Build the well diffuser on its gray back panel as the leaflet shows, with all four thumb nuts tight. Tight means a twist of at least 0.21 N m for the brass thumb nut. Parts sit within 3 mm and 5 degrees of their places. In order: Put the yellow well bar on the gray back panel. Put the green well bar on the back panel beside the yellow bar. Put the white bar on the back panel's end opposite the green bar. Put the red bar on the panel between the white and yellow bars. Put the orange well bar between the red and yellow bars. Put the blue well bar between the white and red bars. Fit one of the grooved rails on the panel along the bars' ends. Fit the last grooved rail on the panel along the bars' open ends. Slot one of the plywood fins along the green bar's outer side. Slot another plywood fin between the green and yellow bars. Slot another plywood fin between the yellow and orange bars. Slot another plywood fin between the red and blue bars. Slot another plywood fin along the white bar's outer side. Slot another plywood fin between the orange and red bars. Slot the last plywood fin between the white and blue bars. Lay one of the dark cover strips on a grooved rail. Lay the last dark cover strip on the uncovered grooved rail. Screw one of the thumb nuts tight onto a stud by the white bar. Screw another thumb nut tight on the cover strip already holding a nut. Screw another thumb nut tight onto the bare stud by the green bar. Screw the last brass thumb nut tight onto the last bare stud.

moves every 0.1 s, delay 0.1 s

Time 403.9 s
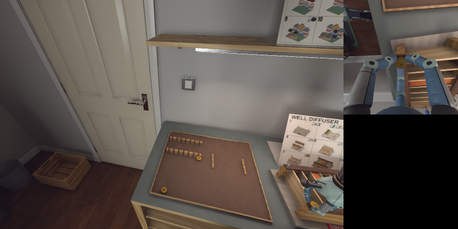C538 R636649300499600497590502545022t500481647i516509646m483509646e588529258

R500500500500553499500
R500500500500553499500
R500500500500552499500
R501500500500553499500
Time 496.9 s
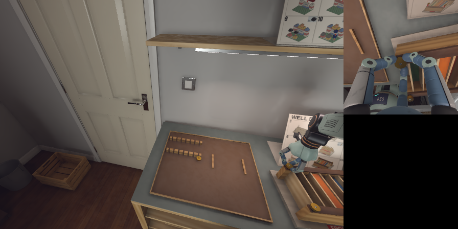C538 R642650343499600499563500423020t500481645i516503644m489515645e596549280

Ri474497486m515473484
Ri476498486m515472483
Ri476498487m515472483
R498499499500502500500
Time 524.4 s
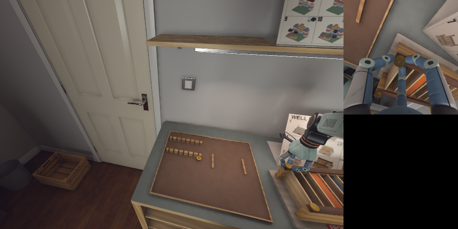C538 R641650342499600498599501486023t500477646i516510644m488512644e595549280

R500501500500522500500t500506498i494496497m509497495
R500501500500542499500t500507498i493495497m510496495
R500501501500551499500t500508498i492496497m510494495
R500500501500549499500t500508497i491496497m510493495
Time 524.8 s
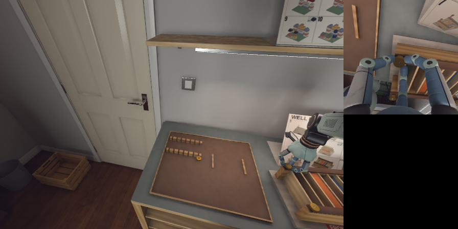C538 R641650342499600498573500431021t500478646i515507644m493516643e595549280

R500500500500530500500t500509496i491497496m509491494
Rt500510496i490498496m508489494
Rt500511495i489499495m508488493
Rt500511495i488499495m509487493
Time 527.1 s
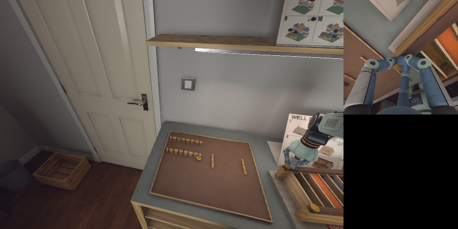C538 R641650343499600499515499401008t500485645i509496641m507510637e595549280

R492499496500464500500t500496499i504504500m494502500
R493500497499456500500t500489500i513511503m481508506
R497500498499454501500t500487500i514513503m471506508
R499501499500454501500t500486501i514514504m473505509
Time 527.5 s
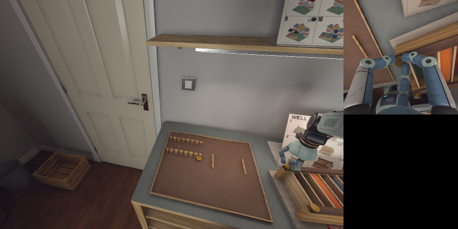C538 R640649342499600498568499427026t500473645i521505644m496513639e595548280

R500502499500454501500t500497501i506512502m473505508
R499503499499454501500t500503501i499506501m474505508
R499503499500458501500i496501500m476505507
R500500500501474500500m497499501
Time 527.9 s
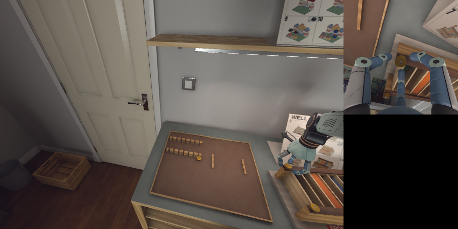C538 R639649342499600498599501486047t500471647i526515646m468517647e594548280

R500499500500491500500m506498499
Rm509498499
R500500501500500500500
Rt500506500i496498501m505497500
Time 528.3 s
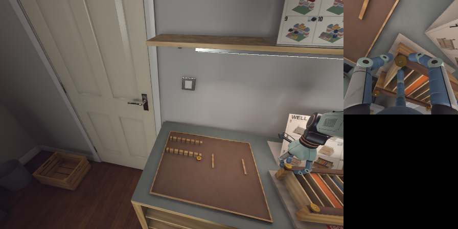C538 R640649342499600498600500494042t500472647i525514646m474515647e594548280

R500501500t500512500i490495501m511494500
R500502501t500512500i490494500m511494500
Rt500511500i489493500m511494500
R500500500500504500500t500503498i497498498m503498498
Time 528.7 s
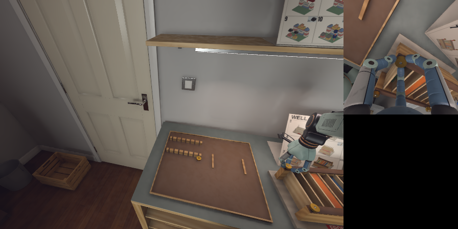C538 R639649342499600498600500494023t500481648i517510648m483510648e595548280

R501501500500522500500t500511494i487492492m512493492
R501502500500542500500t500519488i477486483m522487484
R501500500500550499500t500517491i478490487m518488488
R500499500500549499500t500515492i479494489m515487490
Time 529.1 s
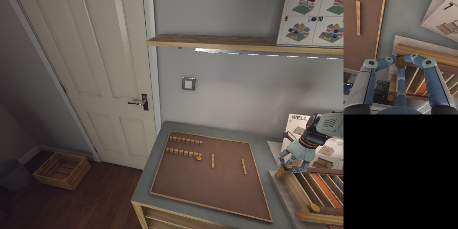C538 R639650342499600498578500437020t500483646i518502645m488514645e595548280

R500499500500530500500t500515492i477498489m513482489
R501499499500511500500t500517491i473500487m514477487
Rt500519489i470500484m515473485
Rt500521488i468501483m515472483
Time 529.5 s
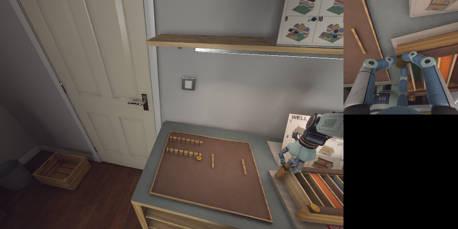C538 R639650342498600498565500424020t500483646i518501645m489516645e595548280

Rm515471483
Ri468503484m515470483
R501498499500502500500t501520489i468504484m514469483
R501498499500513499500t501520489i468505484m513468483
R501499499500522499500t501521488i468506484m513467482
R499499498500516500500t501521488i469507485m513465482
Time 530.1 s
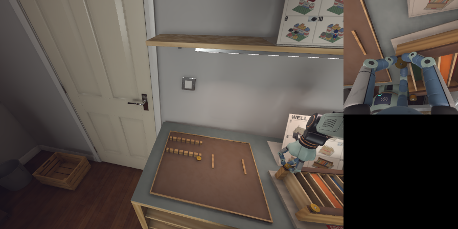C538 R640650342499600499552499414018t500483646i512506644m488516645e595548280

R497499498500506500500t501521488i475502487
R496499499499502500500
Rt501522488i477499488
hold
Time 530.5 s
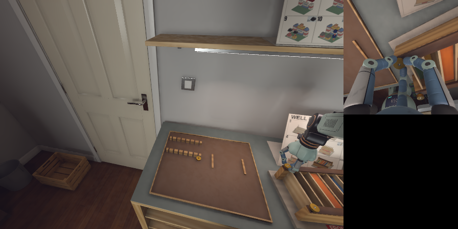C538 R640650342499600498548499412018t500482646i511508644m488515645e594549280

hold
R496499499500513500500
R496499499500523500500
R495499499500517500500t501522487
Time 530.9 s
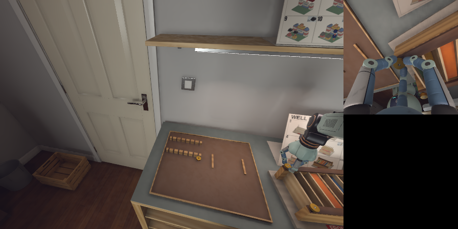C538 R640650342499600499530499405019t500481646i507512644m490516645e594548280

Rt501522488i477499488
R496499501t501523487i487491491
Rt501524487i489489492m510467483
hold
Rt501524487i489489492
R496499502499503501500t501524487i490488492m509467483
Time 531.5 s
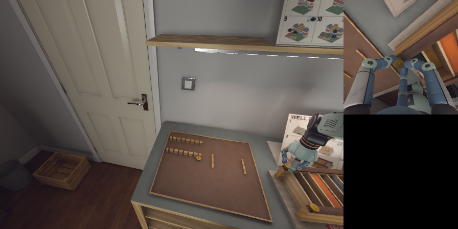C538 R640650342499600499527499404019t500480646i506514643m491515644e594548280

R496499502499513501500
R496499502500521500500t501524486i490487492
R496499502500516500500
R497499502t501525486m505467485
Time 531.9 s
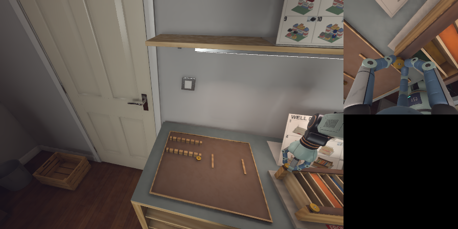C538 R640650342498600499508499400019t500480646i509512644m495516643e595548280

R498499503500502500500t501525486i486488491m503467486
hold
Rt501525486i487487491m502467487
hold
R498499503499503500500t501526486i487486491
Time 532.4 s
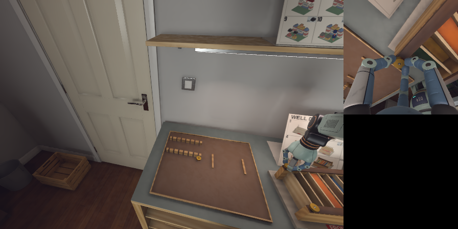C538 R640650342498600499506499400019t500480646i510511644m496516643e595548280

R498499503499513500500
R498499503500522500500t501526486i487485491m501468488
R498499502500517500500
R495499503500507500500t500522488i482486485m513480486
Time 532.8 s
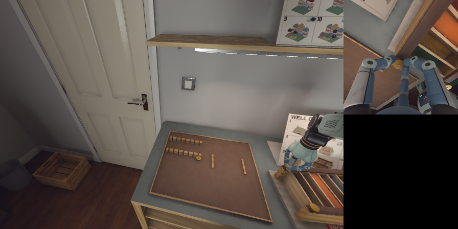C538 R640650342498600499486499401015t500481646i508508643m496516643e594548280

hold
hold
Ri481488486m501485496
hold
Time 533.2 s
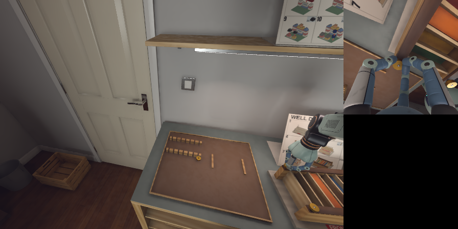C538 R640650342499600499483499402012t500482645i509507643m502512639e594548280

R494499503t500517492i485491490m503492497
R494498503t500506498i495497497m500496499
R494497502500496500500t500499500i501500500m499500500
R494497502500477500500t500496500i502501500m497501500
R495497502500457501500t500495499i503501499m495502500
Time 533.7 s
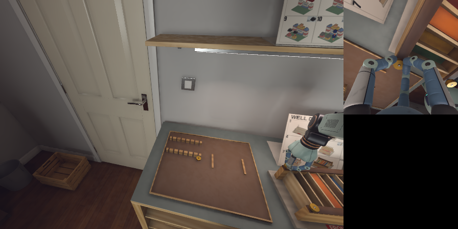C538 R640649342499600499497499400019t500479646i512510644m503515639e594548280

R497498501500448501500t500494500i507502501m485504505
R499500501500446501500i509502501m478501507
R500500501500446501500t500498501i510502502m476500507
R500500500500447501500m486496504
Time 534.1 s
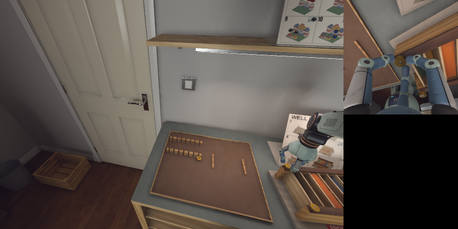C538 R640649342499600498562499421031t500474646i519512645m487517644e595548280

R500500500500447500500i502500501m495496501
R500500500500451500500m500497501
R499500500500469501500
Ri499500500
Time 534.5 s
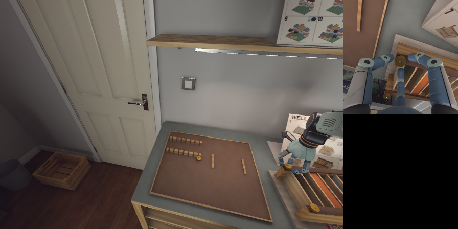C538 R639649342499600498599500486036t500474647i523513646m477513647e594548280

hold
hold
R501501500t500512500i490494500m511494500
hold
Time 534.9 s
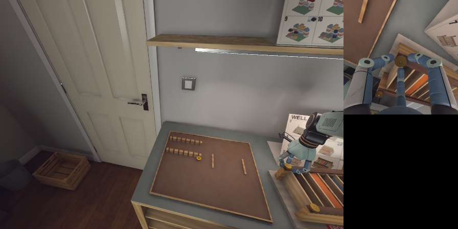C538 R640649342499600497599501487027t500479647i519511647m482511647e595548280

Rt500512500i490494500m511494499
R501501500500503500500t500503498i499499499m503498498
R501502500500522499500t500511494i488493493m513492492
R501501500500542499500t500520488i478487485m523486484
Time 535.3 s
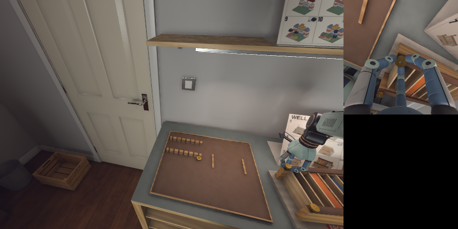C538 R639649342499600498593500464022t500481647i518507647m486511647e595548280

R501500500500551499500t500526485i471485480m528482479
R501500500500548499500t500519490i476493487m519483486
R501499500500530500500t500520490i474497487m518478485
R502499500500512500500t500521489i470500485m517473484
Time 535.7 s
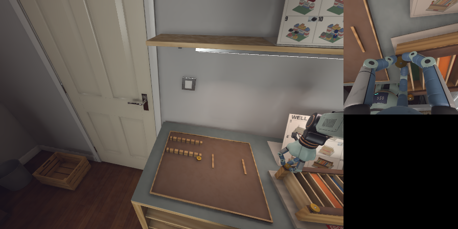C538 R639650342498600498561500420021t500482646i519501645m491516646e595548280

Rt500524487i467499482m518470481
R501499499i467500483m518469481
Ri470500484m518467480
Ri474497485m519467479
